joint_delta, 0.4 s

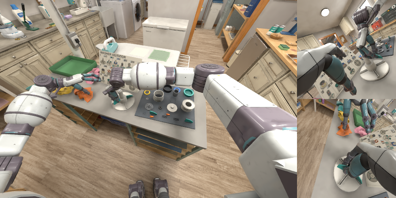R joints 86 17 -91 97 54 -64 43, 623 182 113, -12 -10 -99, 72 67 -16, 0, tips 21 48 153, 34 67 154, 9 68 154. L joints 40 46 -14 79 117 -69 -75, 717 345 175, 22 -55 -80, -31 74 -59, 119, tips 21 14 152, 30 -130 154, 6 -130 154. Torso joints 533. Base. Head -6 52. Camera 148 -8 702, 61 -7 -79, -11 -99 0

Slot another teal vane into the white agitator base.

R473417508385429433676501t503522492i497489496m499490495 L500500500502500501501500t500500500i500500500m500500500 B500500500
